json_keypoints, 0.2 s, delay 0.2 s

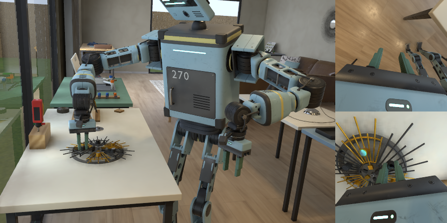R 495 -301 51, 0 1 -100, 80 -60 0, 18. L 419 363 112, 0 1 -100, -36 -93 0, 45. Base. Camera 1413 693 598, -82 -50 -27, -53 84 5
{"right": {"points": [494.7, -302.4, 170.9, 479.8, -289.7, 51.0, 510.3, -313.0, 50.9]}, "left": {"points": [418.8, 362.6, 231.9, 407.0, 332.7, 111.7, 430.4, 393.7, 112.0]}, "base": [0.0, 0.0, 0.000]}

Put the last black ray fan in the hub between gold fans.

{"right": {"points": [493.5, -303.3, 169.5, 485.8, -296.2, 49.6, 501.8, -308.2, 49.5]}, "left": {"points": [418.5, 362.4, 231.9, 406.7, 332.6, 111.7, 430.1, 393.6, 112.0]}, "base": [0.0, -0.1, 0.000]}
